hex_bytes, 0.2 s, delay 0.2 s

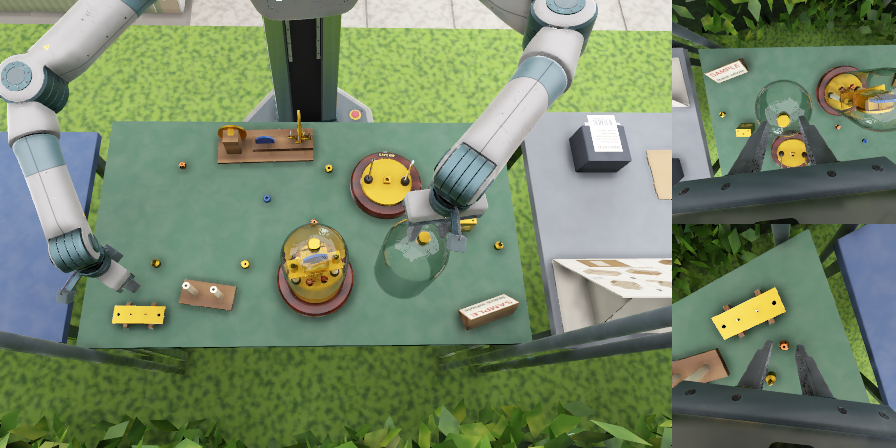R -469 1147 258, 0 100 0, -84 0 55, 40. L 204 883 300, 0 100 0, -99 0 -14, 50. Base. Camera 1189, 3 94 34, 100 -3 0

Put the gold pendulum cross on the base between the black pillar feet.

800800800800800800AF863C8888207E281680A9B8800800800
